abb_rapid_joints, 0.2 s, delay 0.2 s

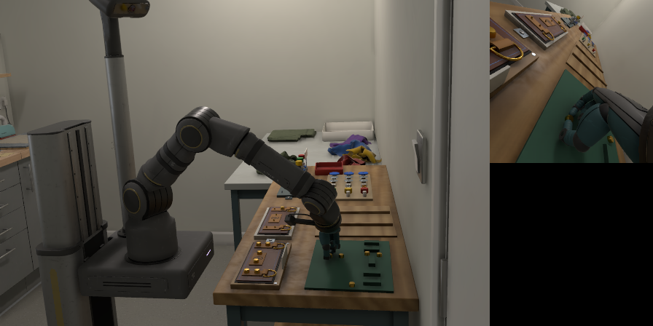R joints 28 39 20 89 30 55 -106, 519 3 4, 1 0 -100, 25 97 0, 3, tips 15 27 90, 15 49 92, 6 37 57. Torso joints 525. Base. Camera 585 -1309 546, -19 96 -22, 98 19 -6
MoveAbsJ [28.0,39.4,20.0,89.2,30.1,55.1,-105.8], vmax, fine, tool0;
g_MoveTo 2.9;
Set_thumb [14.6,27.2,89.9];
Set_index [15.2,48.9,91.6];
Set_middle [5.7,36.6,57.4];
Set_torso [524.7];
Set_base [0.0,0.0,0.0];

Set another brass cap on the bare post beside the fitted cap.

MoveAbsJ [28.0,37.7,20.1,89.4,30.1,56.2,-104.9], vmax, fine, tool0;
g_MoveTo 0.4;
Set_thumb [14.4,30.1,89.0];
Set_index [15.2,46.6,90.9];
Set_middle [5.6,36.6,57.5];
